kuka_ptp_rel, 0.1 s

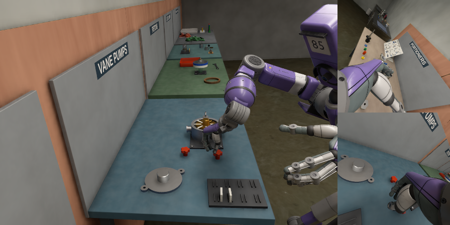R joints 143 11 -112 97 -100 93 -54, 537 -25 114, -1 -2 -100, 73 -69 1, 14, tips 15 32 125, 24 61 125, 6 61 126, -10 40 66. L joints 115 109 -38 141 -112 80 -26, 400 406 397, 95 -20 -22, -13 -95 29, 96, tips 15 12 123, 21 -106 124, 4 -106 125, -13 -107 122. Torso joints 372. Base. Camera 572 873 698, 13 -90 -42, -99 -12 -6

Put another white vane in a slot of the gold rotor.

R: PTP_REL {A1 -0.36, A2 -1.41, A3 0.56, A4 -0.19, A5 -0.97, A6 -1.38, A7 -2.21}
R: GRIP(14.0)
